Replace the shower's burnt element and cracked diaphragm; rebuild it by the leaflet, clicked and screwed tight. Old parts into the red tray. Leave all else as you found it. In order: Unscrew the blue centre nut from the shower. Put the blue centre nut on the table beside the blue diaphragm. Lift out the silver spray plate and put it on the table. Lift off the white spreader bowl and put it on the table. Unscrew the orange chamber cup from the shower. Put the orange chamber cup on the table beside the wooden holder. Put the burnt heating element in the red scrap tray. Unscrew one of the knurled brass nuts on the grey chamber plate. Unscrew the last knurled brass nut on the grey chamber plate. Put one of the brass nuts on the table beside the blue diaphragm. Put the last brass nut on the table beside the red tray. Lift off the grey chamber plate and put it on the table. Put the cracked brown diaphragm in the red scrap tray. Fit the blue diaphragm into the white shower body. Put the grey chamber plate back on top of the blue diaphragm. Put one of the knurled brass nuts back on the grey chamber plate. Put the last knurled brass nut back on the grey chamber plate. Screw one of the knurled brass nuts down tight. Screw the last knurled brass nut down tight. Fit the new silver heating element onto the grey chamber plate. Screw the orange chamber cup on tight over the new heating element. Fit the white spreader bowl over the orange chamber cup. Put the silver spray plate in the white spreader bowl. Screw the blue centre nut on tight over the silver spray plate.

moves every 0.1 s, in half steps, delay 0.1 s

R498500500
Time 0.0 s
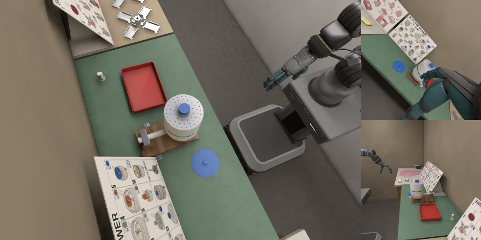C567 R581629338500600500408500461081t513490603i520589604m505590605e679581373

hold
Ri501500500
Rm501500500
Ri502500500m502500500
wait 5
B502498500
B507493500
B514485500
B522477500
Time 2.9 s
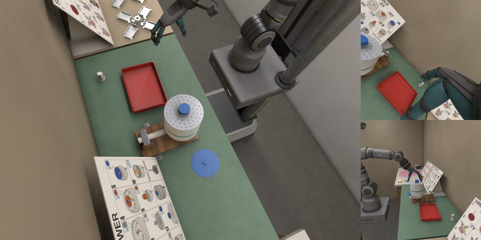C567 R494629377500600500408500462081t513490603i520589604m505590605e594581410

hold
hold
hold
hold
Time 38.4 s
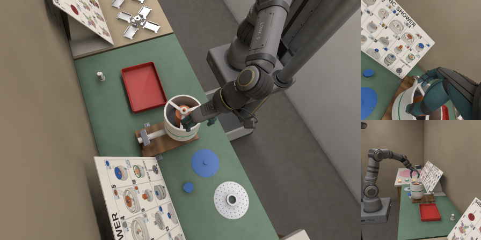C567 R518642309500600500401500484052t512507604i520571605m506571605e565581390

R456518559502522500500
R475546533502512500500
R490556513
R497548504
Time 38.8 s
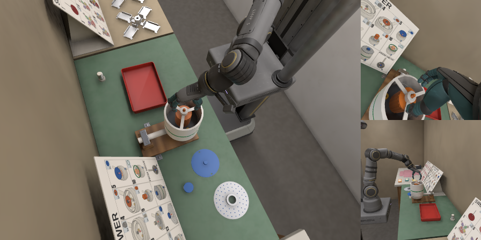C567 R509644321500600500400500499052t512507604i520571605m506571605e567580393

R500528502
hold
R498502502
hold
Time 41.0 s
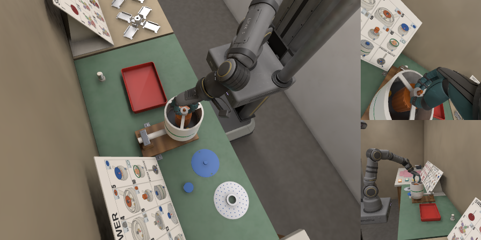C567 R509650321500600500400500500019t513522604i520552605m506555605e566580392

Rt501514496
R500490502t502515496i499493498m500492497
R500472502
R498440502500498500500t501515496m500491497
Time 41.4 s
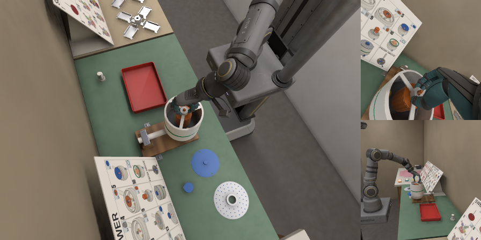C567 R509649321500600500400500500017t513523604i520552605m505555605e566580392

R498404502500496500500
R498378502500494500500t501516495i498492498
R498368502500492500500t501518494i498492497m499490496
R488384500500492500500t501520493i498491497
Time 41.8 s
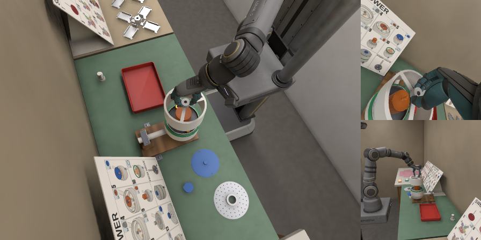C567 R509632321500600500400500497017t513523604i520552605m505554606e569579395

R467414502500494500500
R433456503500494500500m500490495
R396498506500494500500
R372532509500492500500
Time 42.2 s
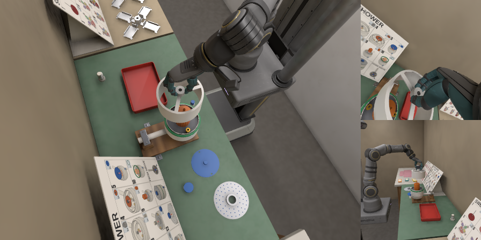C567 R504619321500600500400500493017t513524604i520552605m505554605e567580394

R359554509500492500500
R359568509498492500500
R362580508498492500500e414538476
R368590508498490502500
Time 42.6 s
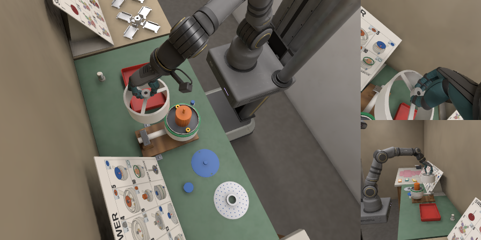C567 R477628323501600500401501488017t513524604i520552605m505554605e555583389

R374598507500490502500
R382606506500490502500
R392616506500492502500t500519494
R408626506498492502500
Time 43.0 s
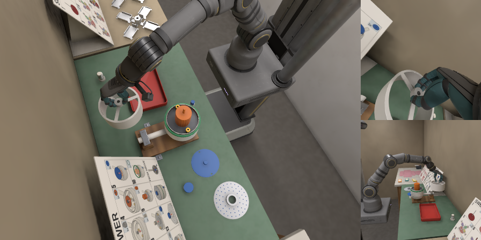C567 R455646324501600501402501482017t513524604i520552605m505554605e539592384

R427636504498490502500
R451632503498490502500
R475622503
R492596501500496502500
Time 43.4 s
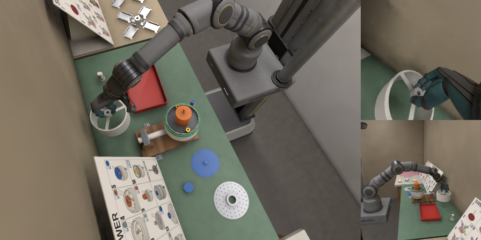C567 R443667324501600500403501477017t513524604i520552605m505554605e528604381

R500570500
R500540500500498500500
R502518500
hold
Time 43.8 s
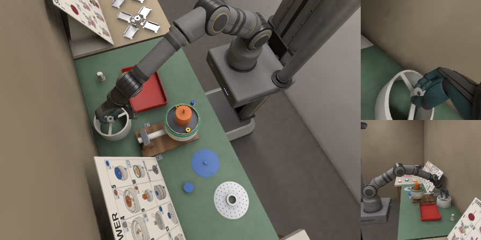C567 R442681324500600500403500475017t513523604i520551605m505554605e525609379

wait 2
Rt500510497i500496498m500495498
R502502500t501500500i500499500m500499500
R502500500t500499500i500501500m500501500
Rt500498500i499502500m500502500
Rt500498500i500502500m500502500
Rt500498500i500503500m500503500
Rt500493500i500510500m500509500
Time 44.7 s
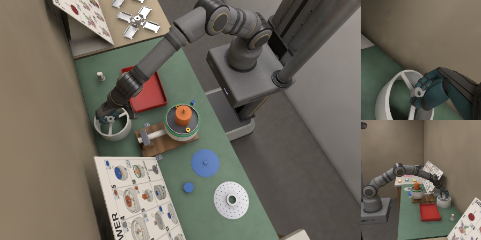C567 R442681324500600500403500475022t513521605i520554605m505557605e525609379

R500498502t500488500i500515500m500517500
R500480502t500484500i500518500m500521500
R504458503498502500500t500484500i500517500m500516500
R526430500500518500500i500511500m500508500
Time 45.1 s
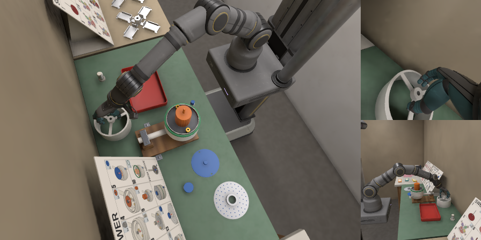C567 R442680324500600500403501475053t513508605i520572605m505575605e525608379

R557412498500536500500e553444495
R592406494500556500500
R613408497500572500500
R628416495500582500500
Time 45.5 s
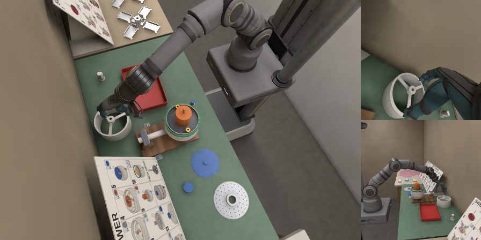C567 R453665324500600499400500498068t513499605i520579605m505580605e533600379

R636422496502586500500
R640428497502588498500
R642436497502590498500
R642444495502592498500
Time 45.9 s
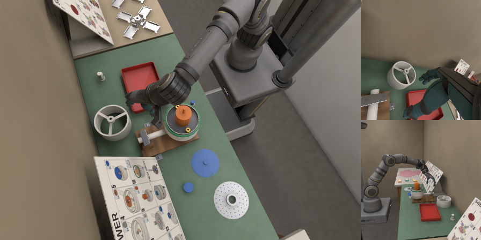C567 R474653323500600499410500543068t513499605i520579605m505580605e547592375

R642454495502590498500
R630472495502582498500
R607496498502568498500
R569532499502546498500
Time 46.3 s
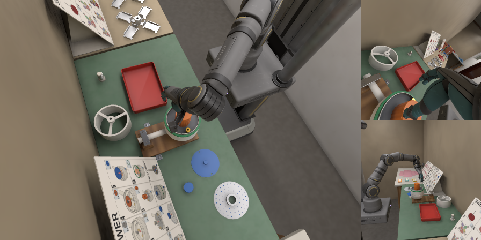C567 R502644322499600499450501586068t513499605i520579605m505580605e553592371

R534560501
R510568501
R502554502500502498500
R500532502
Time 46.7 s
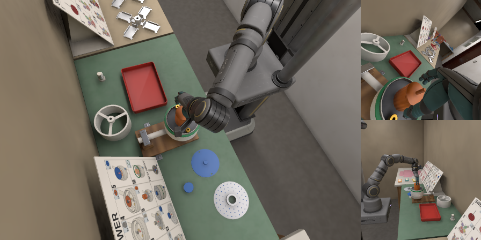C567 R508654321500600500463500593068t513499605i520579605m505580605e554593368

hold
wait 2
Rt500502500i500497500m500497500
Rt500505500i500495500m500495500
Ri500495500m500495500
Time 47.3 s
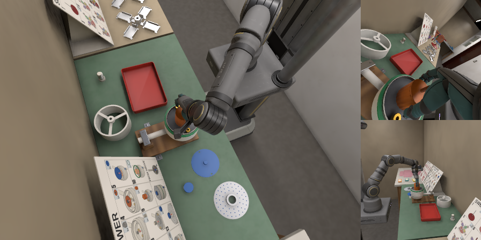C567 R509657321500600500463500593067t513499605i520579605m505580605e554594367

Rt500504500i500495500m500495500
Rt500504500i500495500m500495500
Rt500504500i500495500m500495500
Rt499504500i500495500m500495500
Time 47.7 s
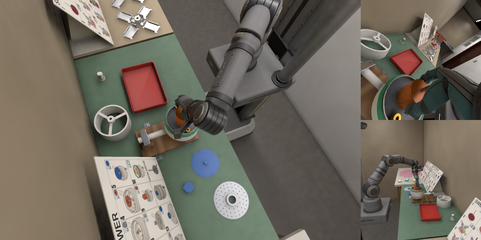C567 R509657321500600500463500593055t513505605i520572605m505573605e554594367

Rt499504500i500499500m500495500
Rt500504500i500501500m501500500
Rt500507500i500496500m500497500
Rt501516498i499491499m500492498
Rt501523496i499487498m500488497
R500498502500498500500
R500498502500480500500t501524496i499486499m500487498
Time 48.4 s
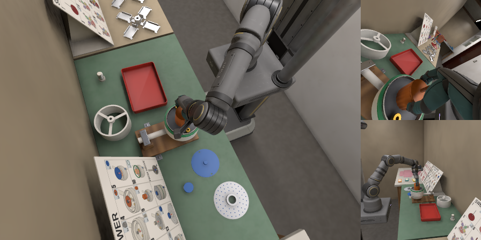C567 R509657321500600500463500593047t513509605i520569605m505569605e554594367

R500498502500458500500
R500498500500430500500
R498498500500412500500
R498498500500400500500t495524495i500486498
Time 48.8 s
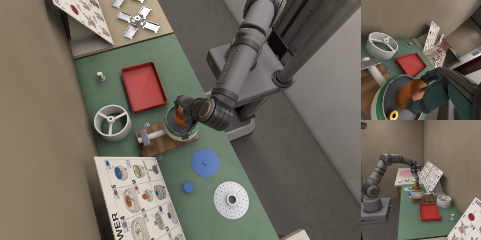C567 R509657322500600500445500583047t518509605i519569606m504568605e556591371

R498498500498396500500
R500498500498394500500
R500498500498400500500
R500498502500432502500
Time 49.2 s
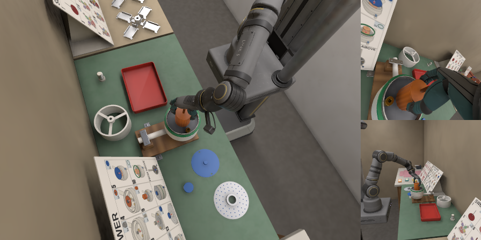C567 R509657321501600500406501535047t513509604i520568605m505569606e563583383

R500498502500466500500
hold
hold
hold
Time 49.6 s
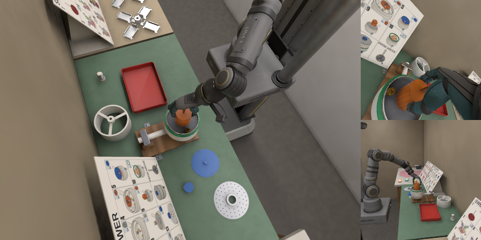C567 R509656321500600500400500504047t513509604i520568605m505569606e566581389

R498490502t500518498i499491499m500490498
R493484505t500506500i500497500m500497500
R481482522500504500500t500499500i500501500m500501500
R467484538500508500500i500502500
R454492544500510500500t499501500i500503500m500503500
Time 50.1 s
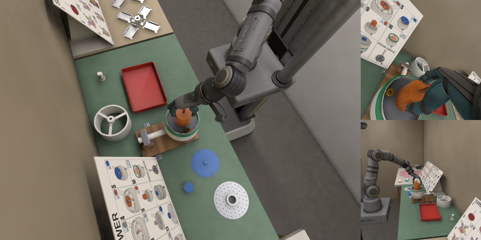C567 R508655322500600500400500505050t514506605i521568606m505568606e566581390

R443496535500510500500t499504500i500503500m500504500
R439496516498510500500t501503500i500506500m500506500
R438496496498512500500t505498501i500510500m500510500
R449498477498512500500t509496501i500509500m500509500
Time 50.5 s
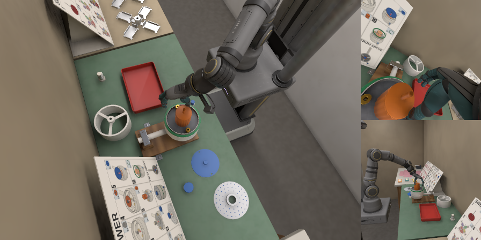C567 R500654328500600500401500510060t506500604i521572606m505573606e565581391

R465500463500512500500t511496501
R488500452500512500500t514496501i499502500
R509502449500512500500t517493500
R530502456500512500500t517489499
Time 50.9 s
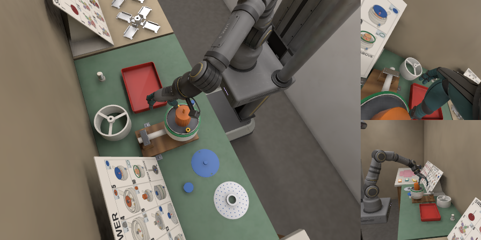C567 R492653324500600500401500517063t505505605i520581606m505582606e560583385

R546504472500510500500t511485498
R551498495500510500500t502484497
R548500515500510500500t500490498
R536498531498510500500t494496499
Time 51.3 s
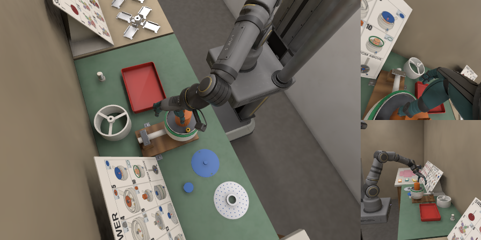C567 R498654318500600500402500522072t523496605i520581606m505582606e560584382

R526500544500510500500t492503501
R507498549500510500500t492506501
R491498551500510500500t492508502
R470498546500510500500t492510502
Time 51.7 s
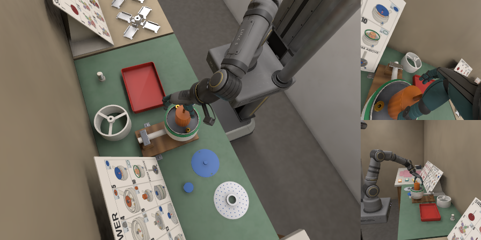C567 R505654324500600500404500529079t518490603i520581606m505582606e564582386

R455498536500510500500t495512502
R448500515502510500500t499514502
R448500495500510500500t504513502
R457500474500512500500t508510502
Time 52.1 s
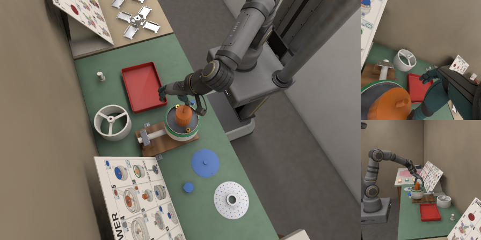C567 R499653331500600500406500534074t504495603i520581606m505582606e563582388

R471500462500512500500t510504502
R492500453500510500500t511499501
R510500453500510500500t510494501
R529500462500510500500t508490500
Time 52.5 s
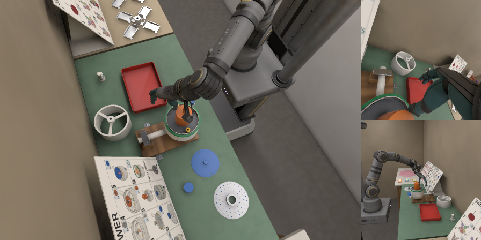C567 R493653326500600500408500540060t510509605i520581606m505582606e558585382

R542502475500510500500t504486499
R551500495500510500500t499485498
R551500513500510500500t494486498
R542498532500508500500t493489498
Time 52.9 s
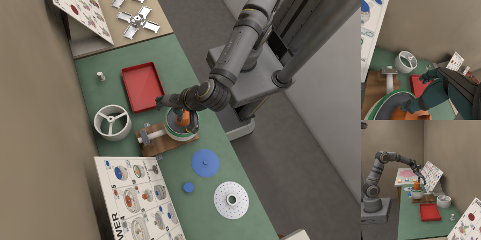C567 R499653321500600500411500546067t523502605i520581606m505582606e559586379

R528498546500508500500t491494498
R507498553500508500500t490499499
R489498553500510498500t489504500
R470498544500510498500t491507501
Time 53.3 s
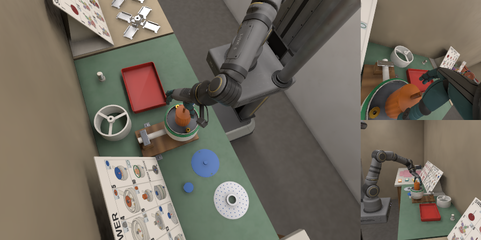C567 R506653327500600500414500551081t517488602i520581606m505582606e562583384

R457498533500510498500t496508502
R450500511500510500500t501508502
R450500493500510500500t505508502
R459500474500510500500t509507503
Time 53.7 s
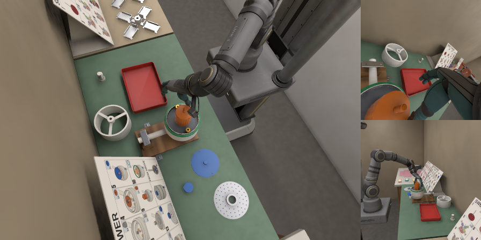C567 R500653333500600500417500556076t502493602i520581606m505582606e562583385

R471500460500512500500t514504503
R493502451500512500500t517499502
R513504449500512502500t517493500
R534504458500510502500t512488499
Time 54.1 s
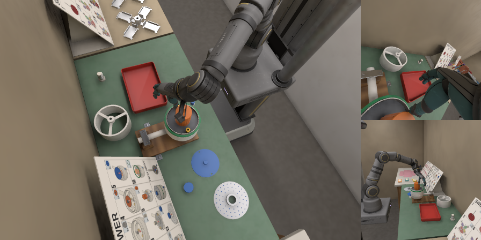C567 R494652328501600500421501561060t509509606i520581606m505582606e557586379

R546500472500510500500t505484498
R556500489500510500500t498485498
R561500500500508500500t496488498
R550508501500506500500t492493499
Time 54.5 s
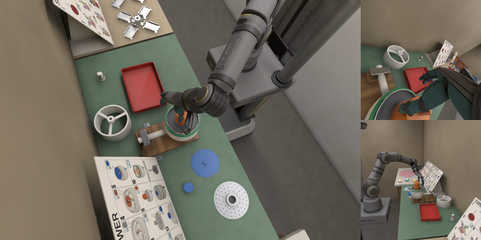C567 R501653322500600500425500566072t523497604i520581606m505582606e558588375

R533514492t493500500
Rt494504501
Rt496505501
R500500500t498504501
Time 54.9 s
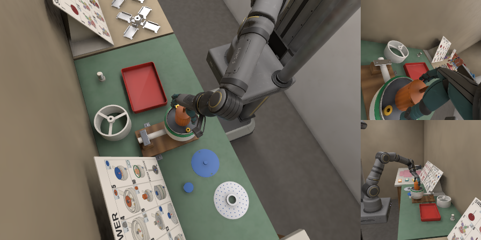C567 R508654322500600500427500568077t516492604i520581606m505582606e560587375

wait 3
R498498502t500502500i500499500m500498500
Rt500504500i500496500m500496500
Rt500504500
R498500502t500504500i500497500m500496500
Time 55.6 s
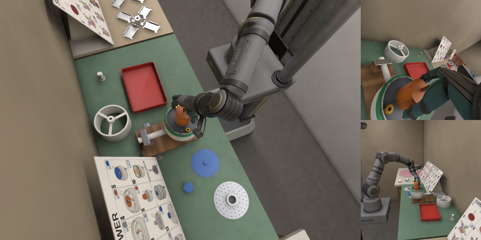C567 R509655321500600500427500568069t513499605i520580606m505580606e560587375

Rt500504500i500497500m500496500
Rt500504500i500497500m500496500
Rt500504500i500497500m500495500
Rt500504500i500497500m500495500
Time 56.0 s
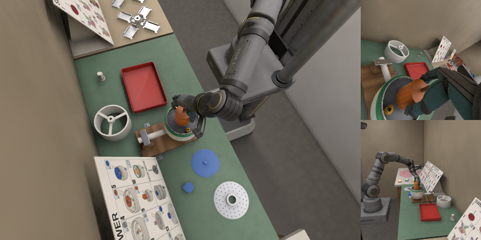C567 R509655321500600500427500568059t513504605i520576606m505575606e559587375

Rt500504500i500497500m500495500
Rt500504500i500497500m500495500
Rt500504500i500497500m500499500
R498498502500496500500t500499500i500497500
R498498502500474500500i500496500
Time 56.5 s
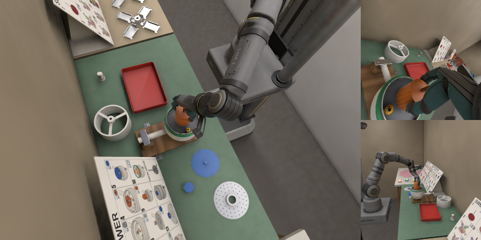C567 R509655321500600500427500568051t513508605i520571606m505570606e559587375

R498498502500444500500t500503500i500500499m500497499
R500500502498408500500t500512499i500497499m500493498
R500498502498382500500t501520498i500493500m500490498
R500498502498366500500t500521497i500491500m500489498
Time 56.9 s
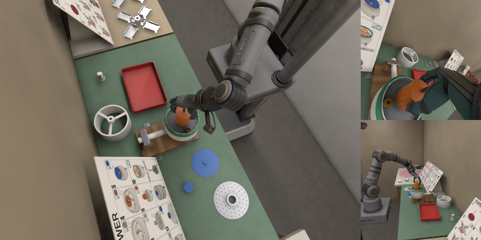C567 R508655321500600500406500535048t514508605i520570605m505569605e562584381

R500498502500364500500t500521496i499489499m500487497
R500498502500380500500
R500500502500398500500
R500500502498412500500t499520497
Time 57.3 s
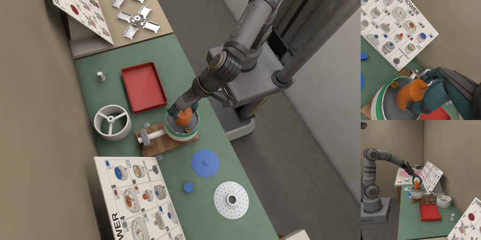C567 R509655321500600501409501458047t514510604i520569605m505569605e569579396

R497500504498418500500
R497498504498420498500
R497500504500422498500
R498500502500416498500
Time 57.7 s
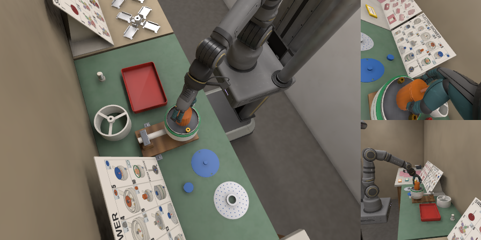C567 R509655321500600501442500419047t514510604i520569605m505569605e570579399

R498500502500400498500
R498498502498384498500
R498498502498372498500
R498498500498364498500
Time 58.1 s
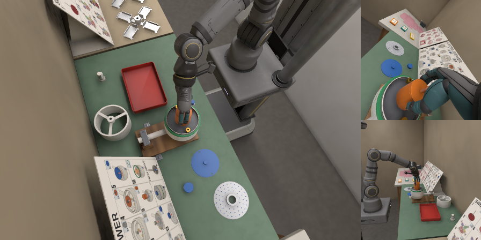C567 R509655322499600501501501400047t514510605i520569605m505569605e564580395

R498500500498360498500
R498500500498360498500
R498500502501360496500
R498498502500368498500
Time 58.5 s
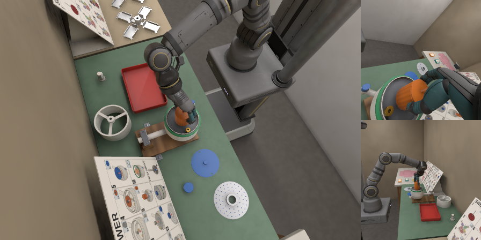C567 R509654321499600499576501435047t513509605i520568605m505569605e549587384

R498492502502408498500
R500486502
R500486502
hold
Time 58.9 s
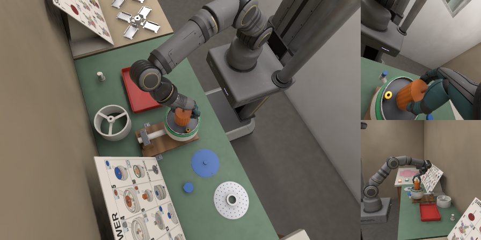C567 R508653321500600500598500481047t513509605i520568605m505569605e540596375

R500496502500500498500
hold
hold
hold
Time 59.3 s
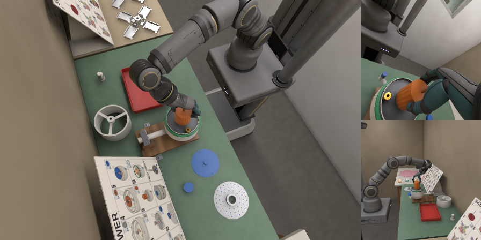C567 R509653321500600500598500481047t513509605i520568605m505569605e540597375

hold
hold
hold
R502498500
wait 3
R498482502500502500500
R498462502500504500500
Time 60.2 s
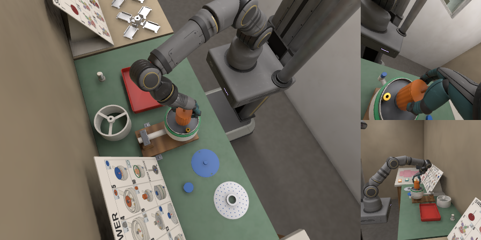C567 R509652321500600500598500481047t513509605i520568605m505569605e540596375

R498430502500516500500
R500408500500526500500
R499402494500532500500
R497414479500530500500
